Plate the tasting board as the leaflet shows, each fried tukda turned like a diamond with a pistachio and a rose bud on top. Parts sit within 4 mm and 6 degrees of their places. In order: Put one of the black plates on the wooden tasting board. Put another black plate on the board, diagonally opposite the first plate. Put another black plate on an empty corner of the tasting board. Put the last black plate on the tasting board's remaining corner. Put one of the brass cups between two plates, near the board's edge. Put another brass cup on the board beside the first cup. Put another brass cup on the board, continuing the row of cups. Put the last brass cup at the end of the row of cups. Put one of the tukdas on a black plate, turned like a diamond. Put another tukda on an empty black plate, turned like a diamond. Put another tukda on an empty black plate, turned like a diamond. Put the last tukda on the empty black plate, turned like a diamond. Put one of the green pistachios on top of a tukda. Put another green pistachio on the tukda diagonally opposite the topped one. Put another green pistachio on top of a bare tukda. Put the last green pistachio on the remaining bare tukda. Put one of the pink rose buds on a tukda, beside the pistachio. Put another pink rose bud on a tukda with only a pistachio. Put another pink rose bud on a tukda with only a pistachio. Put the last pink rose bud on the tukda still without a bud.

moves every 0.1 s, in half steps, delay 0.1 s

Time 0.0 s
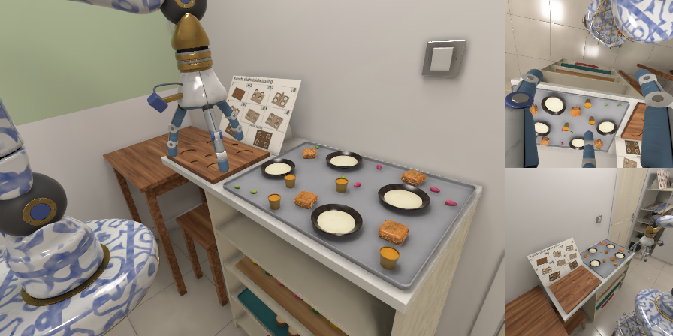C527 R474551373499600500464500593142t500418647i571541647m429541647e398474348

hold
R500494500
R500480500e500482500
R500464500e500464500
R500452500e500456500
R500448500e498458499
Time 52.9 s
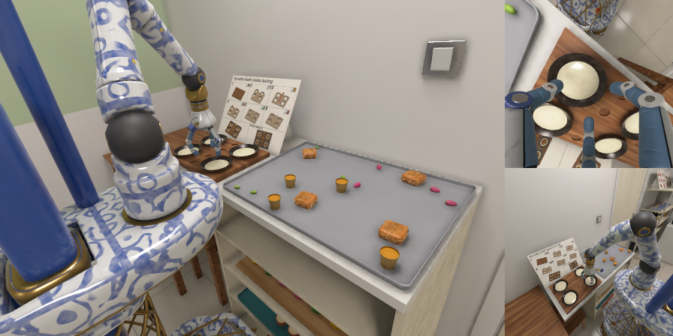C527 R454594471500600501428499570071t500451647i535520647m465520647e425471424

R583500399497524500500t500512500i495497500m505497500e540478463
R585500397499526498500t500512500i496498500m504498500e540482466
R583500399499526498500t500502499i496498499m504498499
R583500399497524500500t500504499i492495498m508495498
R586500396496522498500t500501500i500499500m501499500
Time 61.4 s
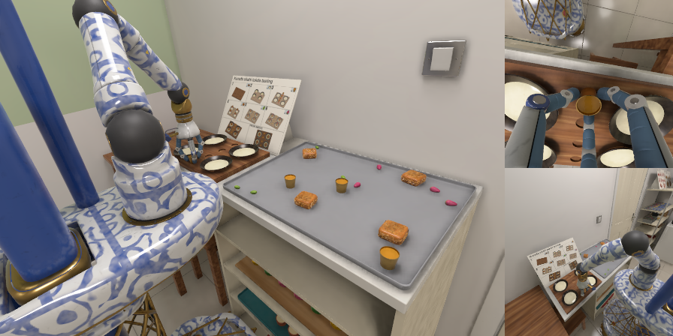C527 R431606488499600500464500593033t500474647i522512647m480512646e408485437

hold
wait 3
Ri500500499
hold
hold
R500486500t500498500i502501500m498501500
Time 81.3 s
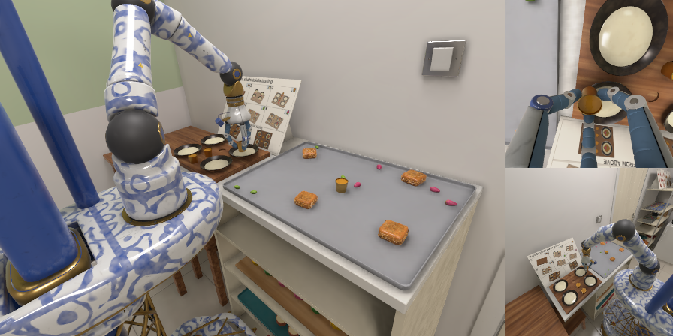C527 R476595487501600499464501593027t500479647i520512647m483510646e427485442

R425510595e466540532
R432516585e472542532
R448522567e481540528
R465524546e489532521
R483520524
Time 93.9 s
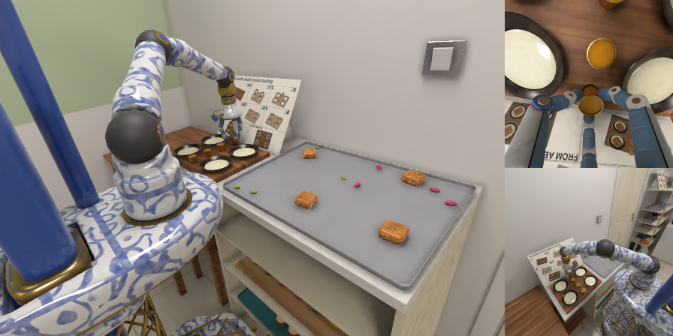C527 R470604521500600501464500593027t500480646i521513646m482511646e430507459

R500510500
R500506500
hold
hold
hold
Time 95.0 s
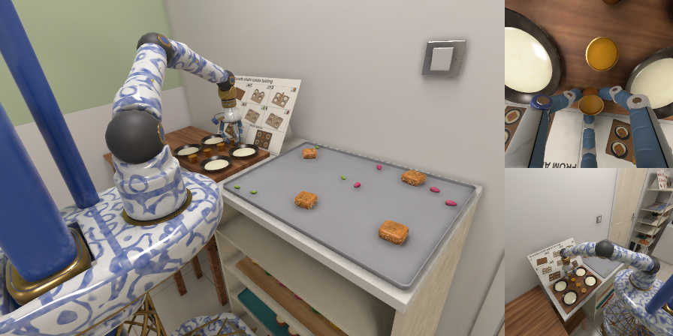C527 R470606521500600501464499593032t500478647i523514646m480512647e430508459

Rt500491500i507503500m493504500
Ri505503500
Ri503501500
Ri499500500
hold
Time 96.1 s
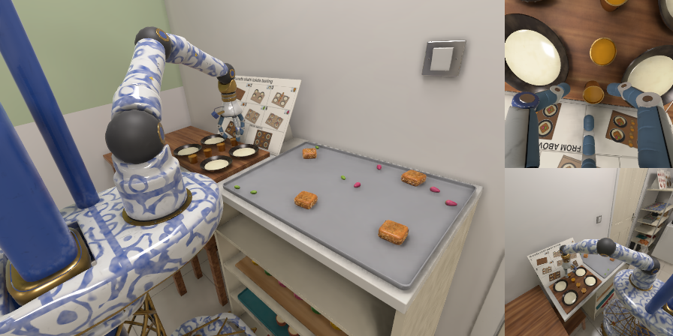C527 R473596520500600501464499593067t500458647i536521646m464521647e432502456

R590448436500506500500e531460475
R597468416498508501500e537460473
R594482403498508501500e539462472
R592492397497508500500e537466473
R591500400499508498500e543476476
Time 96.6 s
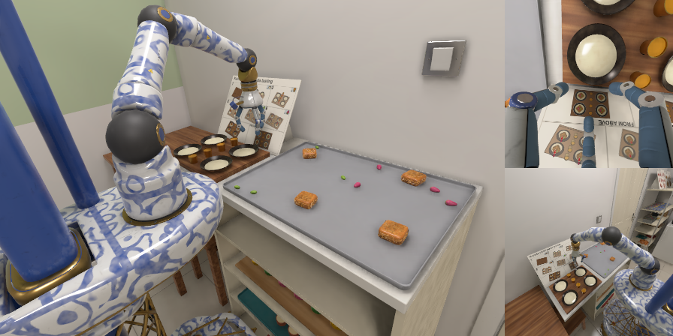C527 R497588498499600501471499596070t500457647i537521646m463521647e441491449

R600508411499510498500e554492485
R611514425497510500500e567512495
R622522452497508500500e581536509
R627530476499508498500e592558516
R618538498499506498500e591572515
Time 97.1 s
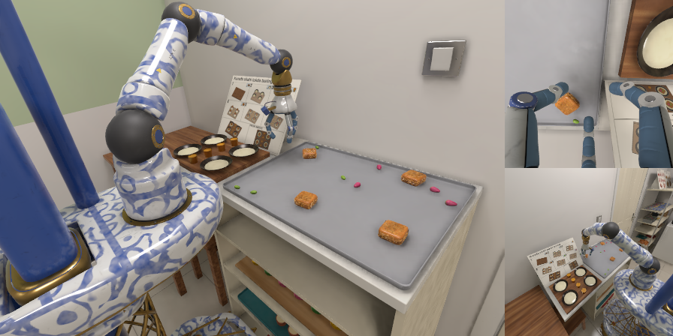C527 R527592481499600500479500598070t500457647i537521646m463521647e460497448

R601542509502504499500e584576510
R571542513502504499500
R540536509
R515522506
hold
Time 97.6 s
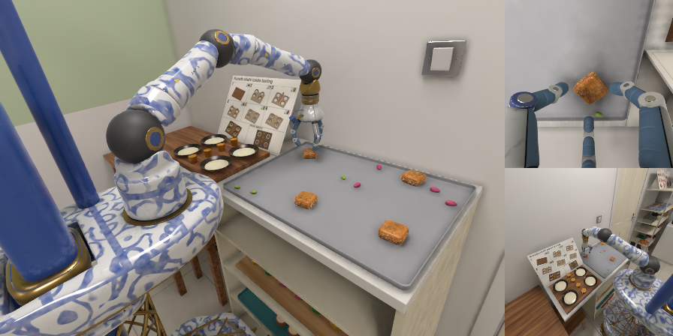C527 R543602483499600499481500598070t500457647i537521646m463521647e475511450

R500500503
hold
R500500503502502499500
R498506504502510499500
R495514507502516499500
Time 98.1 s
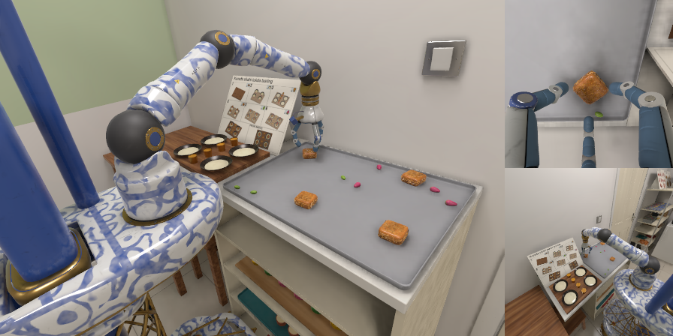C527 R543603484500600500484500599070t500457647i537521646m463521647e475511450

R495528504500512500500
R498536501
R500534500
R500524500
R500512500
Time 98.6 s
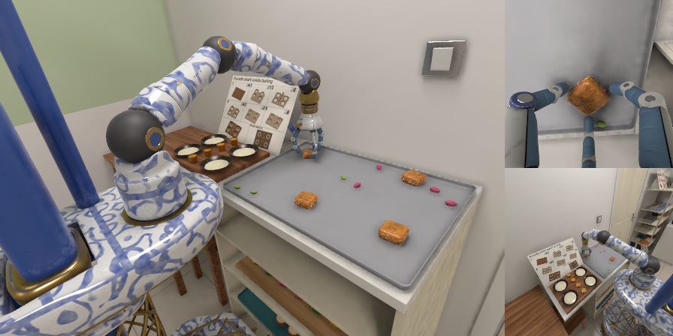C527 R543610484500600500489500599070t500457647i537521646m463521647e475515451

R500504500
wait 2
Rt500503500i498499500m503499500
Rt500505500i496498500m504498500
Rt500505500m504498500
Rt500505500i496498500m504497500
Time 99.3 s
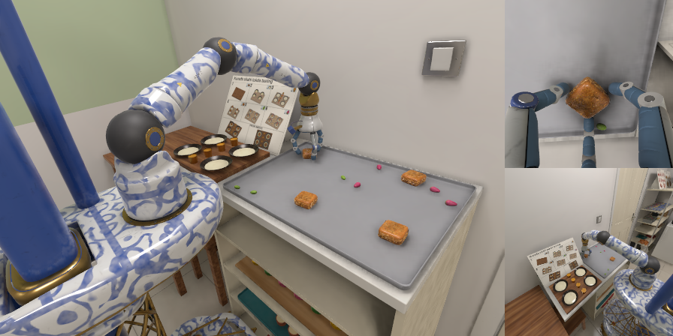C527 R543611484500600500489500599064t500460647i535520647m465520647e475515451

Rt500505500i496497500m505497500
Rt500505500i496497500
Rt500505500i496497500m505498500
Rt500502499i498499499m503499499
Rt500505498i494497498m506496498
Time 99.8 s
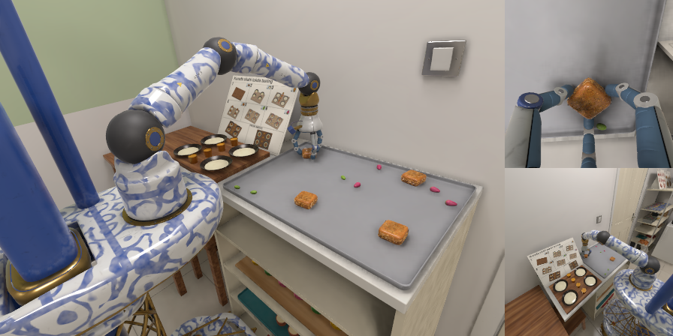C527 R543611484500600500489500599054t500466647i531518647m470518647e475515451

hold
Rt500504499
hold
hold
R500488500
R497476500500502500500
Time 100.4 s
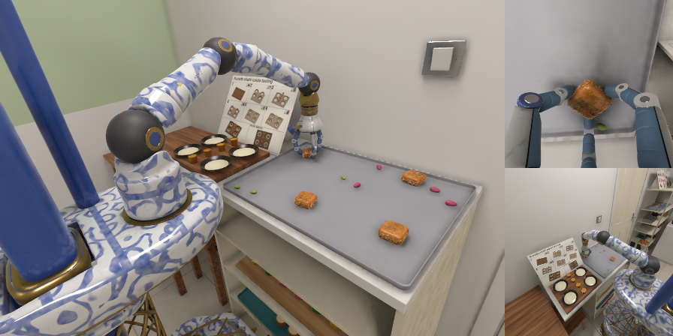C527 R543610484500600500489500599052t500466646i530518646m471517646e475515451

R482464496500506500500
R461456495500510500500
R428454496500520500500e430442505
R399456498500528500500e405436506
R381462508498538501500
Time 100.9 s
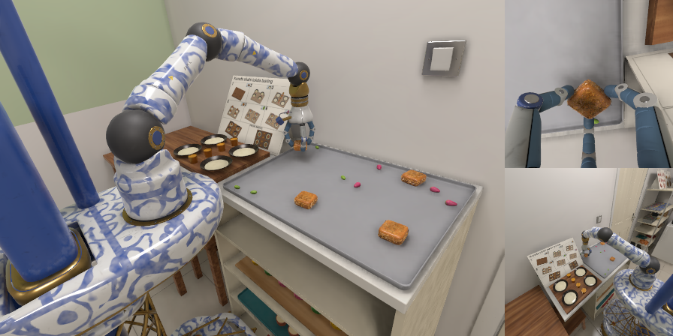C527 R529600483501600501503499600052t500466646i530517646m471517646e461502451

R372470519498546501500
R375480535498552501500
R379488550500554503500e405494509
R387494567500558503500e413514515
R394498579498560501500e425528518
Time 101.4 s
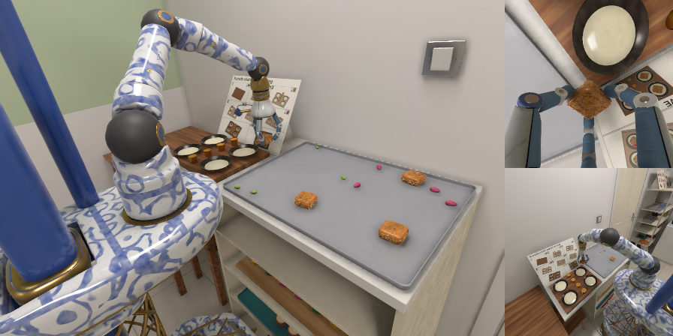C527 R497594494501600501548499587051t500466646i530517646m471517646e435496453

R400500587500560503500e436538520
R407500592501558502500
R408500593501558502500
R407502592501556502500i497497499
R403504587501550502500e466552519
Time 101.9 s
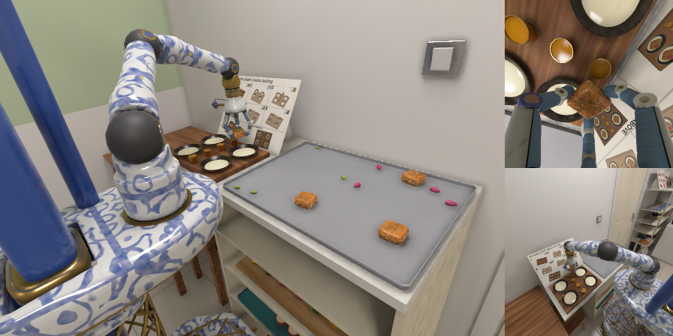C527 R471595518501600500587499550051t500467646i529517646m471516646e422508458

R401506581501544502500e470552516
R405514570501536502500e477548513
R415520557503528500500e482542512
R439524538503518500500e488532507
R462524523e494524505
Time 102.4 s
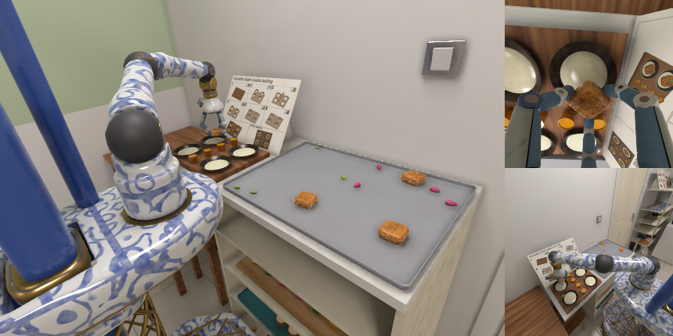C527 R448599535502600499597498522051t500467646i530517646m472516646e416520462

R483514511502504503500
R495504504501502502500
Rt500504499m503497499
R502500499
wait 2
R502508496501500502500
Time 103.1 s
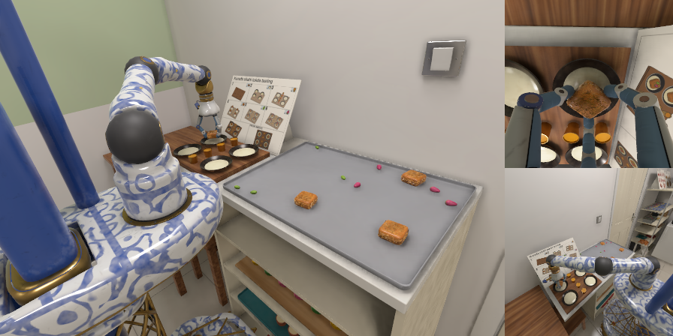C527 R446601536501600500598499521051t500467646i530517646m472516646e416522462

R502516493
R501518494
R499516498
R500512500
R501508502
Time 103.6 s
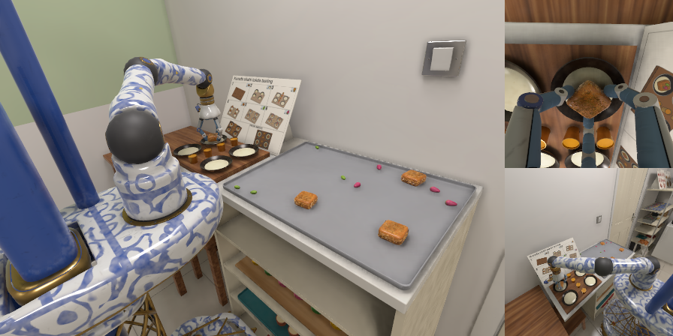C527 R446605535500600500598500521051t500467646i530517646m471516646e415523462

hold
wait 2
Rt500502500i498499500m501498500
Rt500499500i499500500m501500500
Ri501500500m499501500
Rt500498500i502501500m499501500
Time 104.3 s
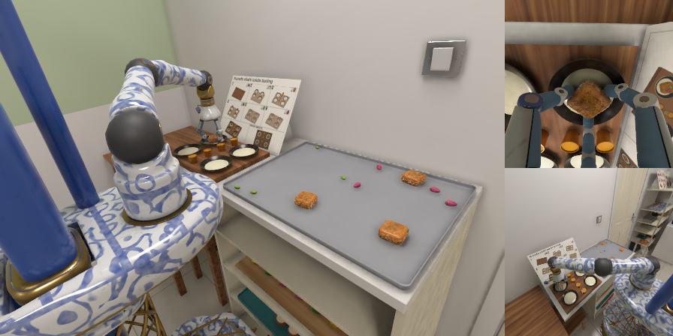C527 R446605535500600500598500521052t500466647i530517646m471516646e415523462

Rt500498500i502501500m498501500
Rt500497500i503502500m497501500
Rt500494500i505503500m494503500
Ri504503500m495503500
Rm496503500
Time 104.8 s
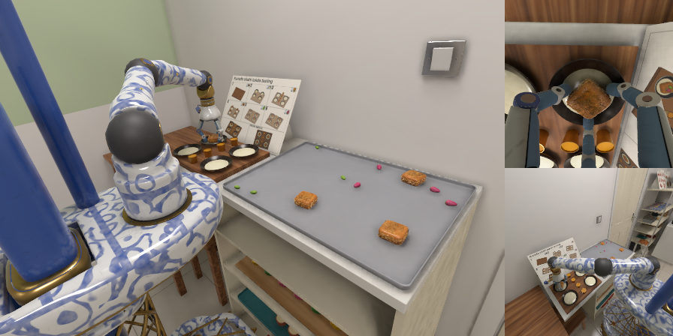C527 R446605535500600500598500521064t500460646i535520646m466519646e415523462

hold
hold
hold
R502486499t500498500i501501500m499501500
R502468499
R508448494500498500500t500499500
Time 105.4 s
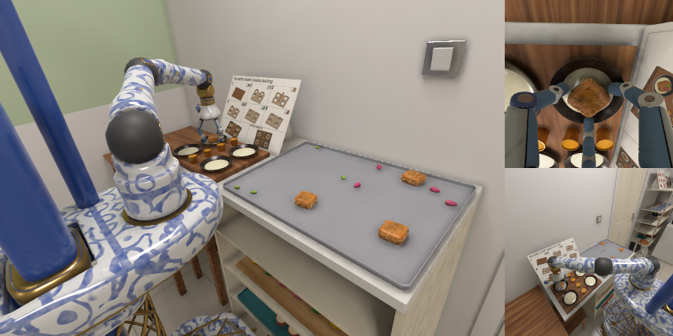C527 R446602535500600501598500521069t500457646i536521646m464521646e415521462

R522436485
R552432469500496500500e507454487
R584436451499492498500e516450485
R602450439499490498500e526452485
R609468434499490498500e533458487
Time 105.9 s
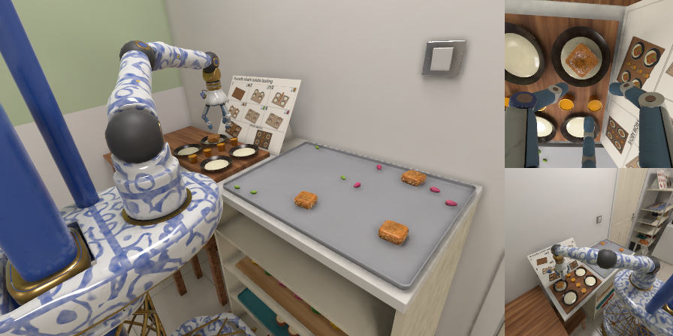C527 R462587526501600501597499526069t500457646i537521646m463521646e418509458

R613482433499488498500e541466491
R613490433499486498500e546474494
R616496431500486497500e550480496
R613498433500486497500
R604498438499486496500
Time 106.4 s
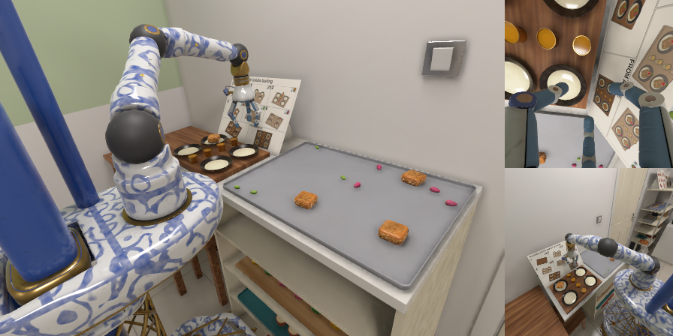C527 R492584508501600502593498538069t500457646i537521646m463521646e431501456

R592500445498488497500
R569500458499490498500
R549500472500494497500
R524498486500496497500
hold
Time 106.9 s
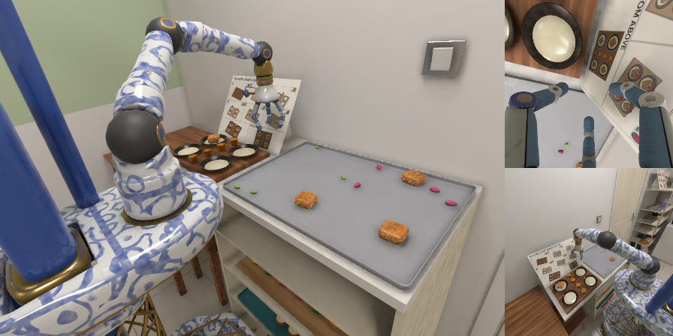C527 R508584498503600502589497545069t500457646i537521646m463521646e441500454

R502500499e498506504
hold
hold
B500499500
B500493500
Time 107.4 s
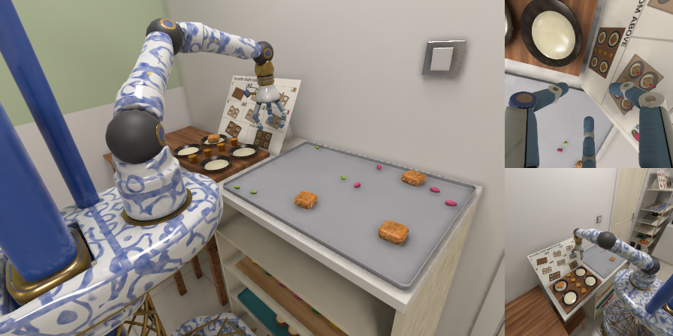C527 R509584498503600501589496545069t500457646i537521646m463521646e441500455

B500481500
B500468500
B500457500
B500450500
B499445500
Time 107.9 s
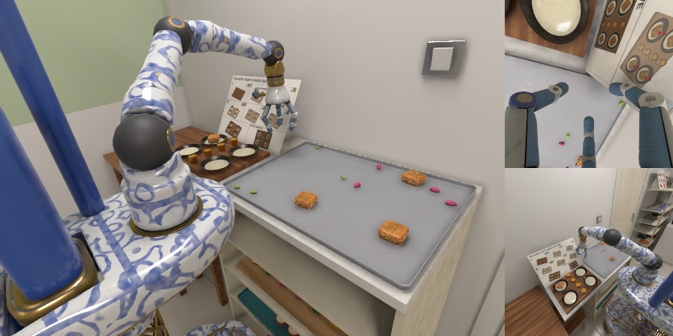C527 R520584485503600501589496545069t500457646i537521646m463521646e452500441

B499446500
B499450500
R498500501 B500458500
B500469500
B500483500
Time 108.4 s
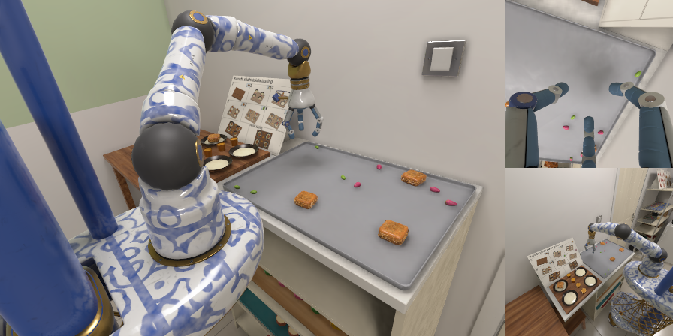C527 R536584466503600502589496545069t500457646i537521646m463521646e467500423

hold
hold
hold
hold
hold
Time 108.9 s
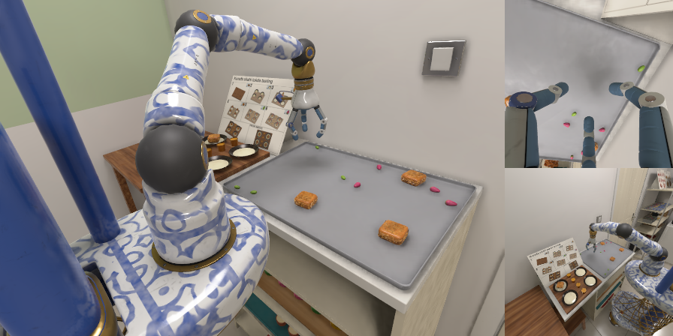C527 R537584465503600502589496545069t500457646i537521646m463521646e468500422

hold
R515500490
R537500479500498500500
R563498463500496500500
R581498451500492500500
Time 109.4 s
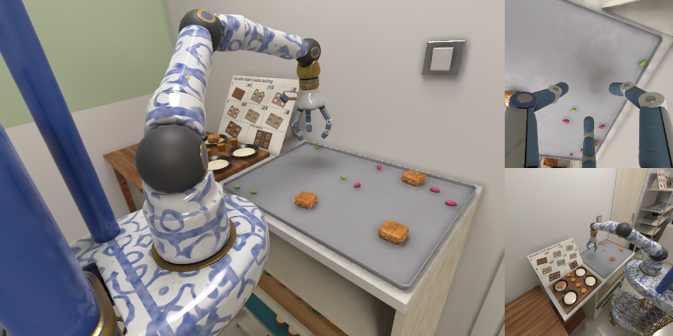C527 R544584461503600501588496547069t500457646i537521646m463521646e473500421

R599500442500490497500e568506489
R610500436500488497500e575514489
R615500432500486497500e583516483
R613502431500484497500e588518476
R613508431500482497500e590526472
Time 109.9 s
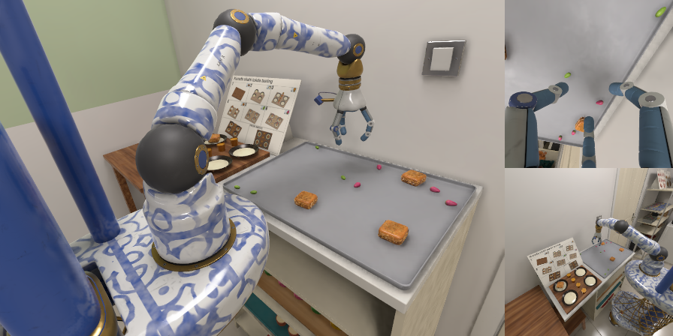C527 R572584445504600502582496557069t500457646i537521646m463521646e495504417

R613516433500484497500e591534466
R612528435502486496500e593544462
R606538437502486496500
R592550445500488497500
R573558457500492497500
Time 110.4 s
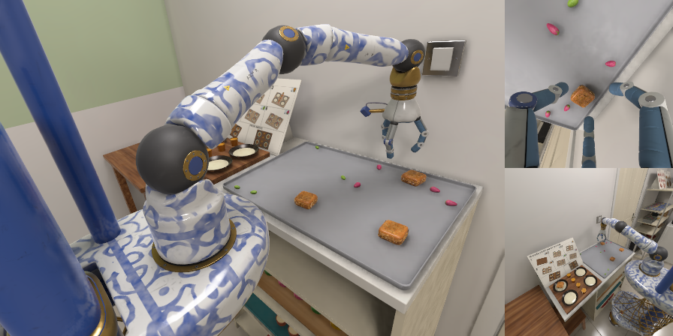C527 R600592428505600503574495568069t500457646i537521646m463521646e519516406

R547556473500494497500
R523546487
R508524497
R503508500
hold
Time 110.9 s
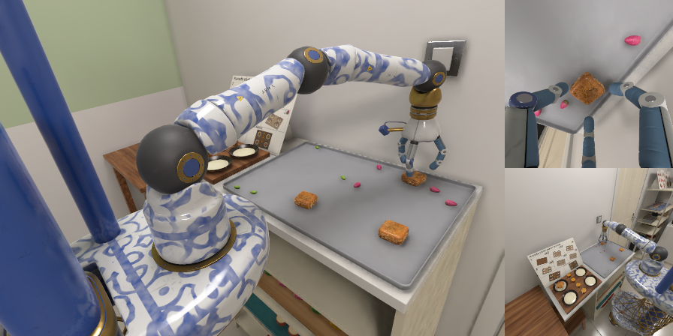C527 R607602424506600503572494569069t500457646i537521646m463521646e526524403

hold
R502510499502498499500
R503522498
R503530498
R502534499
R500530500
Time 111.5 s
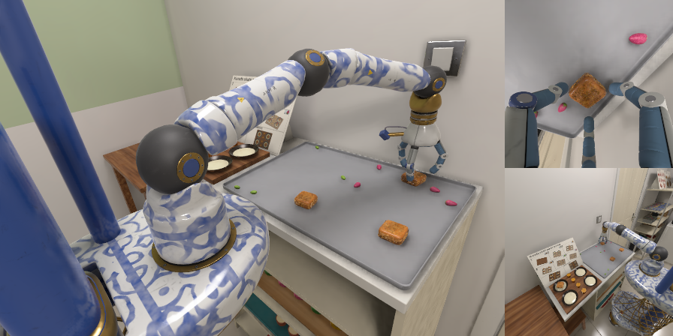C527 R607607424506600503571493570069t500457646i537521646m463521646e527527403

R500522500
hold
R498504501
hold
hold
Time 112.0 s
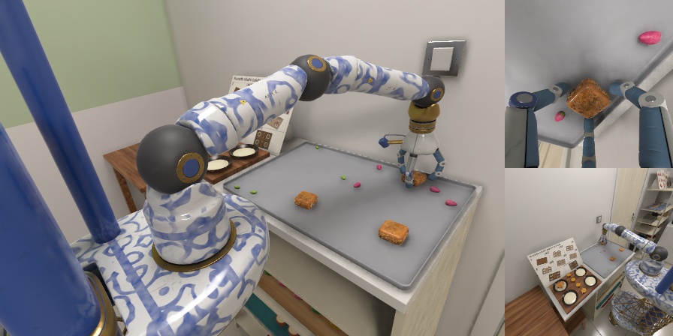C527 R607611424506600503571493570069t500457646i537521646m463521646e527528403

hold
hold
R502500499
R500500497
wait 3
Rt500505500i496498500m504498500
hold
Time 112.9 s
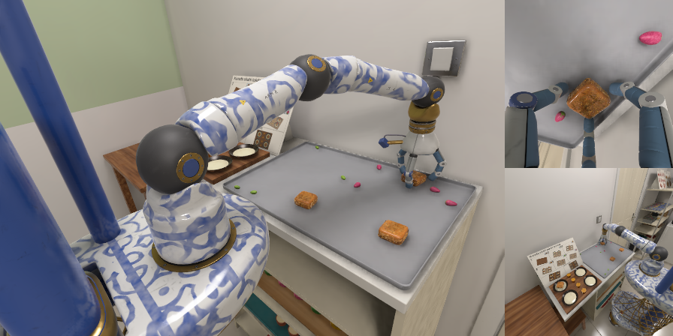C527 R607611423506600503571493570069t500457646i537521646m463521646e527528403

Rt500505500m504498500
Rt500505500i496498500m504498500
Rt500505500i497498500m504498500
Rt500505500i497498500m504497500
Rt500499500i497498500m500499500
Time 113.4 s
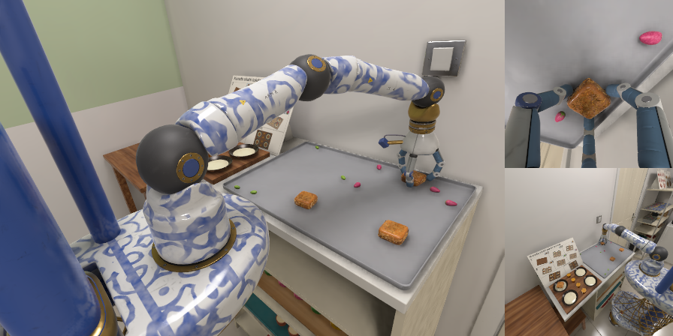C527 R607611423506600503571493570055t500465647i531519646m469518647e527528403

Rt500502500i498499500m502498500
Rt500505499i495497499m506497499
hold
Rt500505499i495497499
Rm506496499
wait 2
R500488500
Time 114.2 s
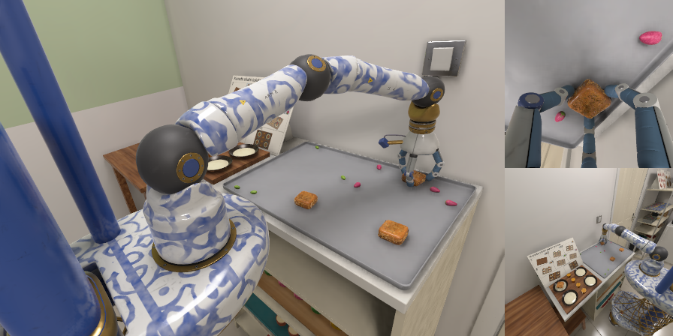C527 R607611423506600503571493570052t500467647i530518646m471518647e527528403

R498474501
R486460508500496500500e482474512
R470450516500494500500e463460524
R439446536499490498500
R410448551497486500500
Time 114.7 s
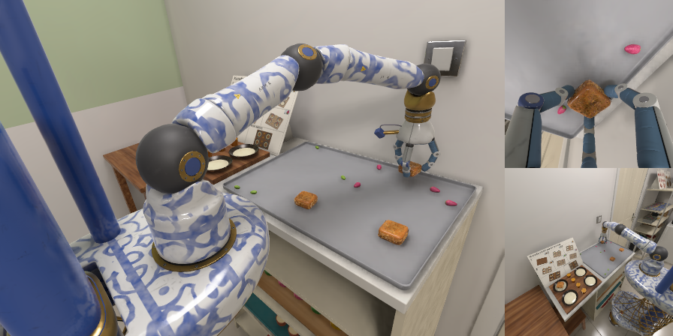C527 R601601428507600504568492573052t500467647i530517646m471517647e519519408

R392462560498480501500
R384476566498476501500
R383490568498474501500e409456534
R381496569497474502500m503497499e413466528
R381500569497472502500e416472523
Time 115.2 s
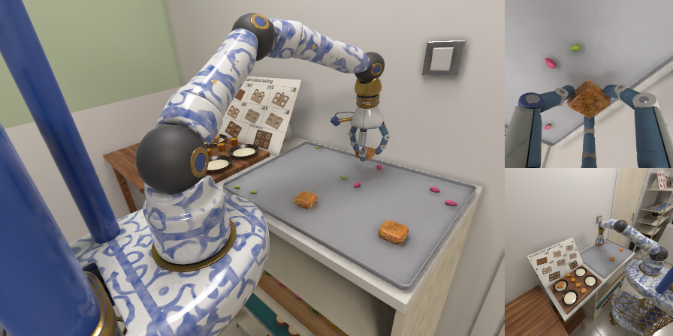C527 R571595444506600505551493586051t500467647i530517646m471517647e495504417

R383500568500468503500e421474516
R383500568500468503500e425478511
R383500568498468501500e428482506
R381502569498466501500e430486505
R383500565498466501500e434490504
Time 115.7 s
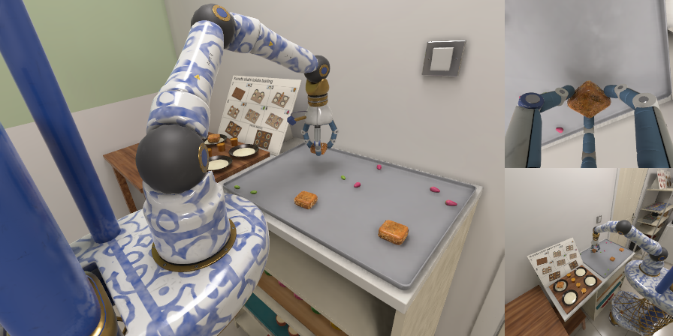C527 R540595462504600505524494597051t500467647i529517646m471517647e475498420

R381500566501468502500e437492504
R383500568501470502500
R383500568500472500500
R383500568500474500500
R383502568501476502500e448516505
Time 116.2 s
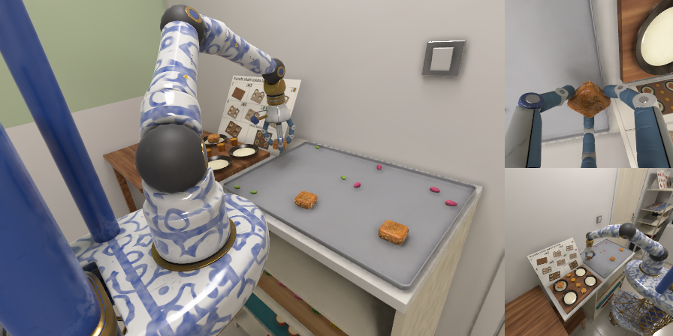C527 R508595480503600506497494600051t500467647i529517646m471517647e459498421

R386506565501478502500e451524509
R392514560501482502500e456530512
R409520552500486500500
R435524537500490500500
R459524522i497497499m504497498
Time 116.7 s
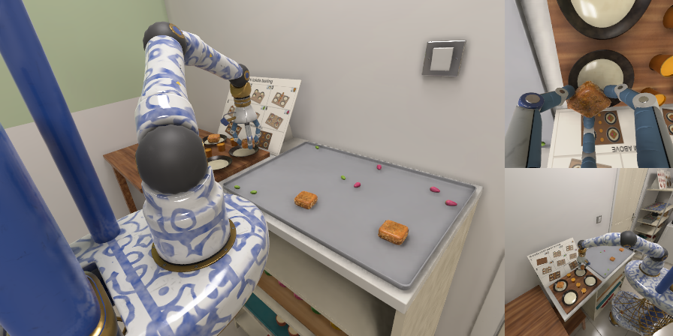C527 R483600495502600506482494598051t500467647i529517646m471517647e448505424

R482516509
R495506504
hold
hold
R502498499
hold
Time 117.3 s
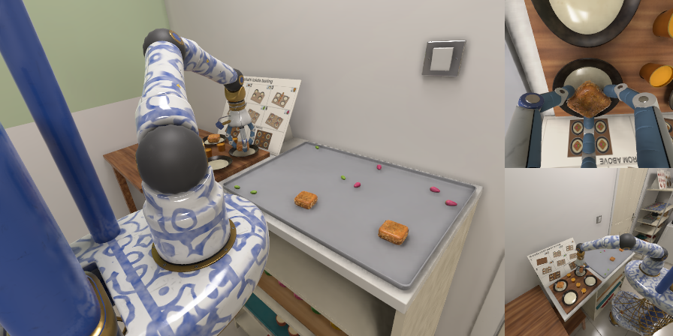C527 R480602496501600506481494598050t500467647i530517646m472516646e448507424

R501504502501498502500
R501514502
R501518502501500502500
R500514500
R500508500
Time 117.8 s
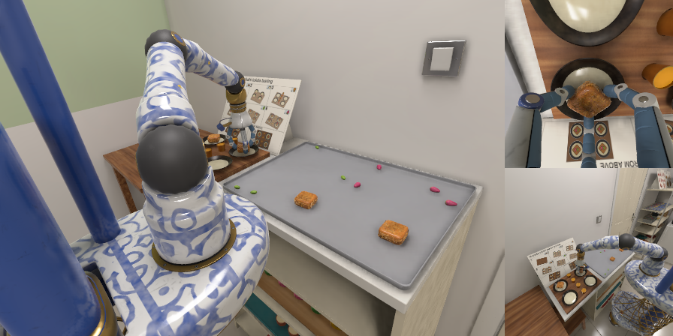C527 R481604496500600507481493598050t500467647i530517646m472516646e448508425

R500504500
hold
hold
hold
Rt500502500i498499500m501499500
Rt500501500i500500501m501500500
